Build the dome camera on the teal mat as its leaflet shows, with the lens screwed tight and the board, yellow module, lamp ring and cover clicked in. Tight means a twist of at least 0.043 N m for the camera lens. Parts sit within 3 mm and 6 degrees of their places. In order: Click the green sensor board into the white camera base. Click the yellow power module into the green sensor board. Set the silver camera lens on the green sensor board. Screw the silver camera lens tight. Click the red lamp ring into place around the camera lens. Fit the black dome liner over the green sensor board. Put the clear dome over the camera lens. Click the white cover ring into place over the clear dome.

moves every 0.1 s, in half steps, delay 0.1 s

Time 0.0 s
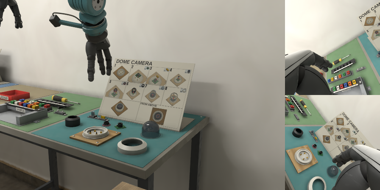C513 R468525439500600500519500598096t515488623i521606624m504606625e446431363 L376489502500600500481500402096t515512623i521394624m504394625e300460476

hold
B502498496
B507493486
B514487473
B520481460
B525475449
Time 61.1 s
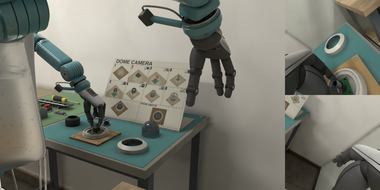C513 R532525375500600500571500570096t515488623i521606624m504606625e471431325 L455581489500600501408500540002t514465624i516440625m507455563e379496528

L502500500500544500500e498524498
L500500498500554500500e487564495
L500500498500564500500
L500500500498574500500
L500500498500580500500
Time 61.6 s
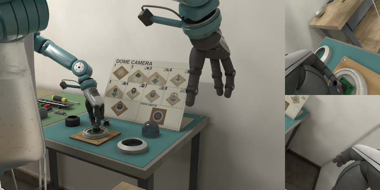C513 R532525375500600500571500570096t515488623i521606624m504606625e471431325 L455581489500600501436499577002t515465624i516440625m507455563e381501526

L498500498500582500500
L498500498500580500500
L498500498500576500500
L498500500502570500500e562496466
L498500500502564500500
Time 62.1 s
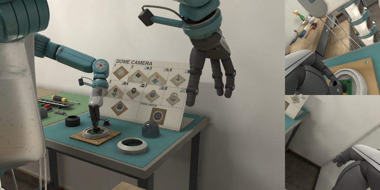C513 R532525375500600500571500570096t515488623i521606624m504606625e471431325 L455581489501600499503501600003t515465624i516440625m507455563e394508518

L498500500502560500500
L498500500502556500500
L498500500502552500500
L498500500502548500500
L498500500502542500500
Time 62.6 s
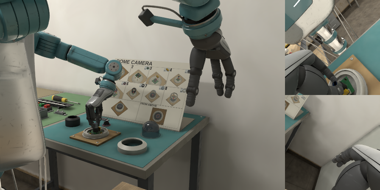C513 R532525375500600500571500570096t515488623i521606624m504606625e471431325 L455581489501600499554501584003t517465625i516440625m507455563e407508510

L498500502502528500500
L498500502502514500500
hold
Lt497485494
hold
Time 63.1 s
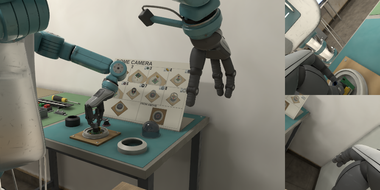C513 R532525375500600500571500570096t515488623i521606624m504606625e471431325 L455581489500600499571501571003t518466624i516441625m507455563e411508506

Lt498493498i501506498
L500498502t500500501i500499500
Lt500501500
L500496500t500501500i500499500
Lt500502500i500498500
L500496500t500503500i500497500
L500486502502498500500t499510499i500491500m500500502e498484508
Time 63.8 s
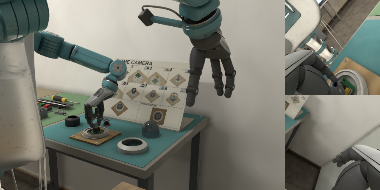C513 R532525375500600500571500570096t515488623i521606624m504606625e471431325 L455580489500600499571500571006t518468625i516439625m507455563e411507506

L501468504500494500500t498510499i500491500m500501507e495474515
L503462517500480500500m499500507
L506468532500460500500t498503500m499500506
L509480545500442500500m500500505
L511488555500432500500m500500502
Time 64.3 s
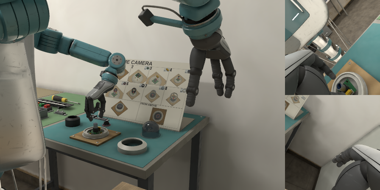C513 R532525375500600500571500570096t515488623i521606624m504606625e471431325 L456573492500600500559500581021t516478624i516428625m506456570e408503511

L512496562500428500500m500500502e459498531
L512502562500428500500e460498529
L512508560500428500500e460504525
L511516559500428500500m500500501e456508524
L511522557500428498500e455512522
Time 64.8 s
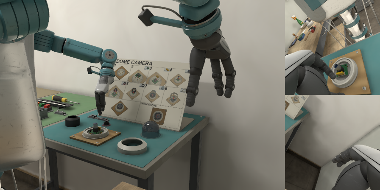C513 R532525375500600500571500570096t515488623i521606624m504606625e471431325 L459572508500600500497500600022t515479624i516428625m506456573e397503518

L510530553500428498500e455514520
L508534540500434498500
L505538527500444500500
L503532515500462500500
L501524506500480500500
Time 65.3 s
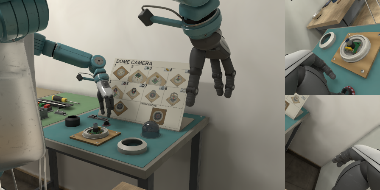C513 R532525375500600500571500570096t515488623i521606624m504606625e471431325 L461580520500600500439500580022t515479624i516428625m506456574e386507522

L500514502
L500506500500498498500
hold
hold
L500502500
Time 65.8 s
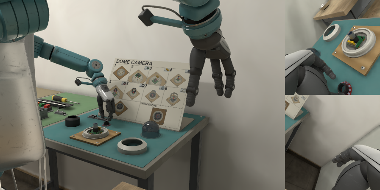C513 R532525375500600500571500570096t515488623i521606624m504606625e471431325 L461584521501600500432500573022t515479624i516428625m506456574e385509523

L500514498502502502500
L502526498
L502524498
L500516500
L500508500
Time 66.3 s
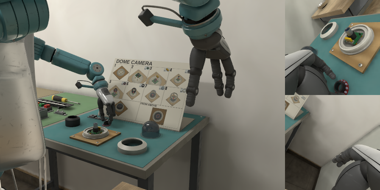C513 R532525375500600500571500570096t515488623i521606624m504606625e471431325 L462588521499600500433499574022t515479624i516428625m506456574e387511521

hold
hold
Lt500497500i500502500
Lt500492500i500507500
Lt500489500i500511500
Lt500498500i500501500
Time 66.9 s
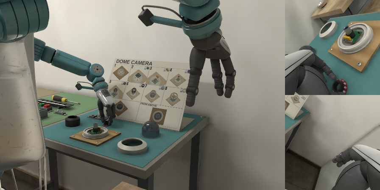C513 R532525375500600500571500570096t515488623i521606624m504606625e471431325 L462589520500600501433499574017t516476624i516430625m506456574e387512521

Lt500493498i500507498m500500499
Lt501487496i502512496m500500497
L500498500t501484496i502515496
L500482498t501486496i502513496m500500497
L499464494m500500497e487472516
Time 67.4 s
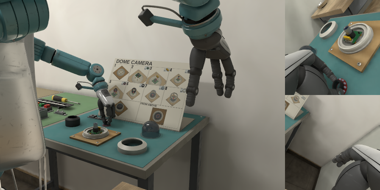C513 R532525375500600500571500570096t515488623i521606624m504606625e471431325 L462589520500600500433499574008t516469624i516436625m506456572e387511521

L496440479i502514496m500500497e475456524
L490428459m500500497e464448527
L486432436e465450524
L482448417498500500500m500500497e470456518
L480468404
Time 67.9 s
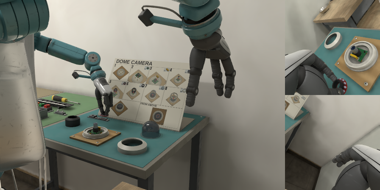C513 R532525375500600500571500570096t515488623i521606624m504606625e471431325 L460574512500600501432499574007t516468624i516436625m506456567e380501526

L479488402m500500497
L484508417
L488522438
L495522466m500499499
L498516489
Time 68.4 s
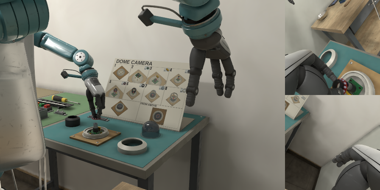C513 R532525375500600500571500570096t515488623i521606624m504606625e471431325 L456572490500600501432500574007t516468624i516436625m506456564e378496528

L500510500
hold
L500500500
hold
hold
L500504502498500498500
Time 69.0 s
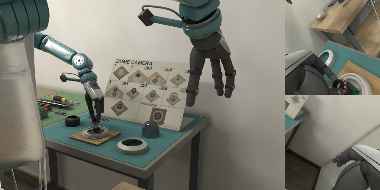C513 R532525375500600500571500570096t515488623i521606624m504606625e471431325 L455574488500600500432500574008t516468624i516436625m506455563e379497527

L497508504496498497500
L497510504
L500510502
L500510500
L500510498e504500499
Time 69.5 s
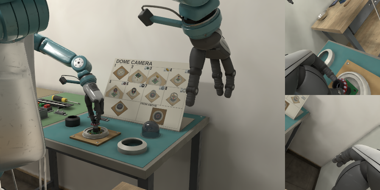C513 R532525375500600500571500570096t515488623i521606624m504606625e471431325 L455576489501600498432502573008t516468624i516436625m506455563e378499527

L500510500e504500499
L500510500e502504498
L500510500e500506498
L500510500e500506498
L500510500e502506498
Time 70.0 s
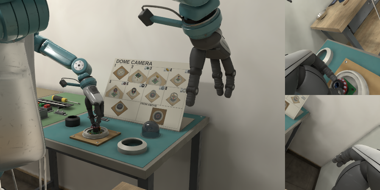C513 R532525375500600500571500570096t515488623i521606624m504606625e471431325 L455579489501600499432502573008t516468624i516436625m506455563e378500527

L500510500e502506498
L500500500
hold
hold
hold
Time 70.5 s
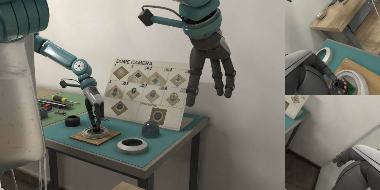C513 R532525375500600500571500570096t515488623i521606624m504606625e471431325 L455580489501600499432502573008t516469624i516436625m506455563e379501527

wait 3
L500504500
L500508500t502488496i501514495
L498512500
L498516500
L498520502
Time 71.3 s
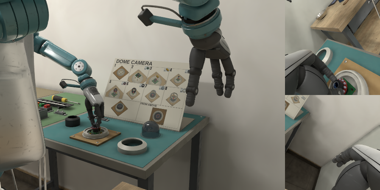C513 R532525375500600500571500570096t515488623i521606624m504606625e471431325 L455580489502600498432502573008t516469624i515437625m506455563e379501527

L498522502
L496526501t501486496i502512496
L496530501
L502502502
L500500502
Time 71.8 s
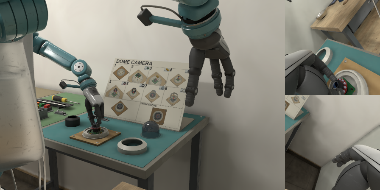C513 R531525375500600500571500570096t515488623i521606624m504606625e471431325 L455580489502600499432502573008t516469623i515437624m506455563e379502526

L502502500
hold
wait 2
Lt500487497i502512497
Lt500497500i501499499m500501505
Lt499521503i500471499m499494528
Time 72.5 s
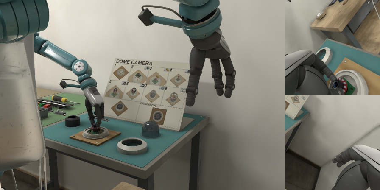C513 R532525375500600500571500570096t515488623i521606624m504606625e471431325 L455580489501600499432502573008t516469623i515436625m506455563e379501527

Lt500548496i500447490m497462549
Lt500562484i505442483m497424540
Lt500546481m497423515
Lt499523486m501451495
Lt500507494i502494496
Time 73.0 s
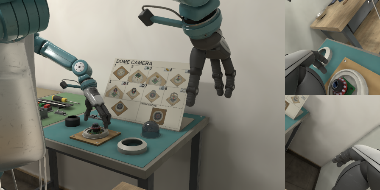C513 R532525375500600500571500570096t515488623i521606624m504606625e471431325 L455580489501600499432502573096t516528614i519376611m503389615e379502526

Lt500503497i501498498m501494497
L498496500t500497503i500503503m501502503
L498478502t500490508i500510508m501509508
L495462507t500488509i500512510m500512510
L479454522t500490507i500512509m500512509
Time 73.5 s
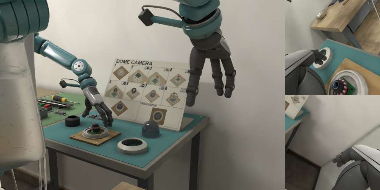C513 R532525375500600500571500570096t515488623i521606624m504606625e471431325 L455578489501600499432502573096t515532611i521374611m504374613e378501527

L459458543t500494504i500512508m500512508
L443470560t500496502i500513507m500513506e430480514
L435484569t500497502i500513506m500513504e429486510
L432496574502502502500t500496502i500513503m500512501
L432504574t500493504i500510502m500511501
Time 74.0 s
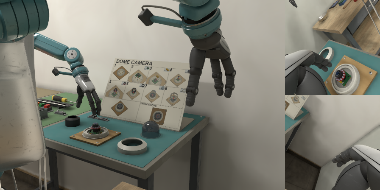C513 R532525375500600500571500570096t515488623i521606624m504606625e471431325 L444569501502600499432502573096t515520619i521394624m504395625e363495530

L432514572t500490504m500506500
L438524567t500488503i500504500m500504500
L451534553t500488502
L468536536502500502500e488508498
L484528517t500498500i500499500m500501500e500502500
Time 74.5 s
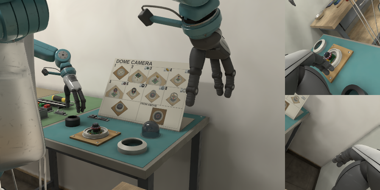C513 R532525375500600500571500570096t515488623i521606624m504606625e471431325 L427574519501600499432501574084t515505624i521406626m504406625e349498529

L495518505t500495501i500503500m500502500
Lt500498500i501500500m500500501
Lt500494500i500503500m500502500
Lt500500499i500498500m500499500
Lt500501500
L500504500
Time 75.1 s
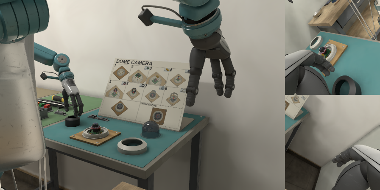C513 R532525375500600500571500570096t515488623i521606624m504606625e471431325 L425578521500600500432500574075t515498624i521408626m504407625e349498529

L502514502500498500500
L502526502
L500530500
L498528500
L500520500
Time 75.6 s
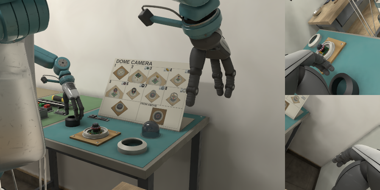C513 R532525375500600500571500570096t515488623i521606624m504606625e471431325 L425583521500600500432500573079t515500625i521406626m504406625e350501529

L500512500
L500506500
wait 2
Lt500501500i500499500m500501500
Lt500495500i500505500m500506500
Lt500489500i500511500m500512500
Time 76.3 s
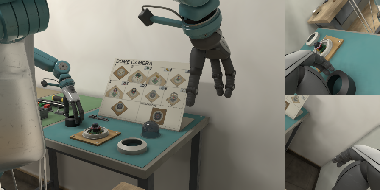C513 R532525375500600500571500570096t515488623i521606624m504606625e471431325 L425586521500600500432500573079t515500625i521406626m504406625e351503529

Lt500489500m500512500
Lt500490500i500510500m500511500
Lt500497500i500504500m500505500
Lt500500499i500499500m500500499
Lt500495500i500501500m500500499
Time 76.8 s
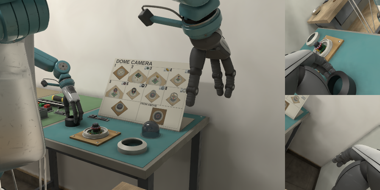C513 R532525375500600500571500570096t515488623i521606624m504606625e471431325 L425586521500600500432500573058t515491625i521418626m504419626e351503529

Lt500490500i500504500m500502500
L502490498t500490500i500505500m500503500
L502474498t500490499i500507499m500506499
L510450490t500490499i500508499
L523430478
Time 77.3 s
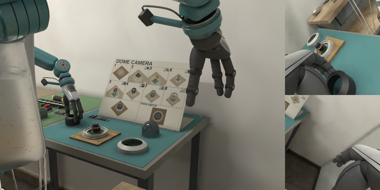C513 R532525375500600500571500570096t515488623i521606624m504606625e471431325 L425583521500600500432500573057t515489625i521417626m504418625e350501529

L537428460i500506500e513462507
L550438445500500500500
L560454433
L568468426
L570482424e571488500
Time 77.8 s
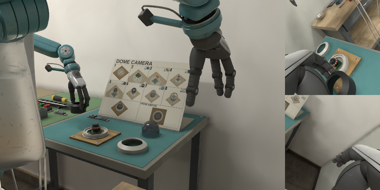C513 R532525375500600500571500570096t515488623i521606624m504606625e471431325 L436567509500600500432500573056t515490624i521418626m504419625e355494530

L570496424e578492495
L563514429e580502489
L555532442
L534546462
L514554482
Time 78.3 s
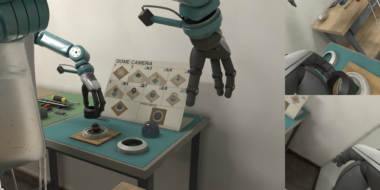C513 R532525375500600500571500570096t515488623i521606624m504606625e471431325 L453568491500600500432500573056t515490624i521418626m504419625e375494529

L503546496
L500530502
L500514500
hold
hold
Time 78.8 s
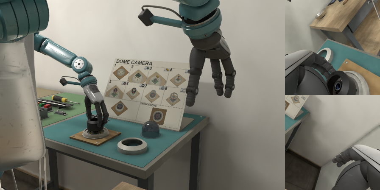C513 R532525375500600500571500570096t515488623i521606624m504606625e471431325 L455578489500600500432500573056t515490624i521418626m504419625e379500527

hold
L500502500
L500508500
L500512500
L500512500
L500510498
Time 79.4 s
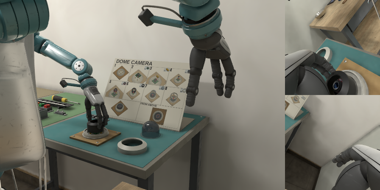C513 R532525375500600500571500570096t515488623i521606624m504606625e471431325 L455580489500600500432500573056t515490624i521418626m504419625e379501527

L500510500
L500512500
L502512500t501489499i499506499m500504500
L500512500
L500510500
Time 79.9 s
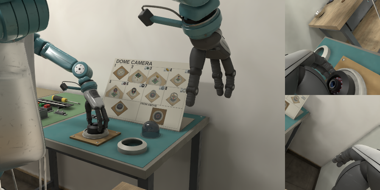C513 R532525375500600500571500570096t515488623i521606624m504606625e471431325 L455583488500600500432500573056t515490624i521418625m504419625e380503526

L500508500
L500500500
hold
hold
hold
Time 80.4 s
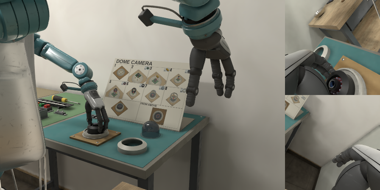C513 R532525375500600500571500570096t515488623i521606624m504606625e471431325 L456583488500600500432500573056t515490624i521418625m504419625e380503526

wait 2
Lt500492500i500504500m500503500
L498500502t500498500i500501500m500501500
Lt500501500i500499500m500499500
Lt500501500i500499500m500499500
Lt500502500i500498500m500498500
Lt500502500i500498500m500497500
Lt500506500i500494500m500493500
Lt500510500i500489500m500488500
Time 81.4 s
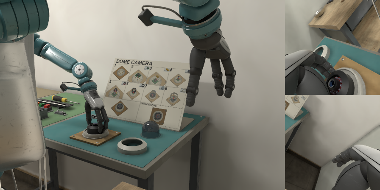C513 R532525375500600500571500570096t515488623i521606624m504606625e471431325 L455583489500600500432500573063t515493624i521415625m504416626e379503526

Lt500510500i500489500m500488500
hold
hold
hold
L500496500
L500476500
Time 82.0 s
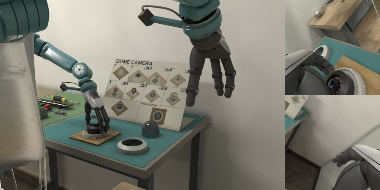C513 R532525375500600500571500570096t515488623i521606624m504606625e471431325 L455583489500600500432500573086t515504624i521403625m504403626e379503526

L506454501500496500500
L522438500500484500500
L542432502500470500500
L568444506500456500500e540446494
L589460506500448500500
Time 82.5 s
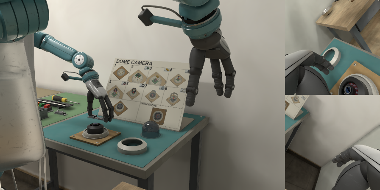C513 R532525375500600500571500570096t515488623i521606624m504606625e471431325 L460571489500600500424500565087t515504624i521403625m504403626e380496527

L600476508500444500500
L602486508500444500500
L604496509500444500500
L604504509500442498500
L603514506500442498500
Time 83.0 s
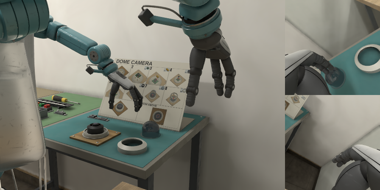C513 R532525375500600500571500570096t515488623i521606624m504606625e471431325 L486564491499600500402499520087t515504624i521403625m504403626e399489519

L595522507500446498500e580526428
L572532506500458500500
L550532506502470500500
L524528503502482498500
L508520502500492498500
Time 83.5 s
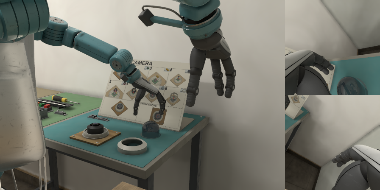C513 R532525375500600500571500570096t515488623i521606624m504606625e471431325 L507570493499600500402499479087t515504624i521403625m504403626e417496503

hold
L500504500
hold
hold
L500516498
L500534498e500538490
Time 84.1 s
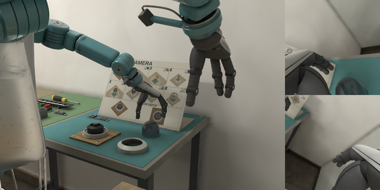C513 R532525375500600500571500570096t515488623i521606624m504606625e471431325 L508573493500600500403500475087t515504624i521403625m504403626e418498501

L500544498e496550487
L500544502e497550485
L500542502e497544483
L500538500e498540481
L500528500e499530485
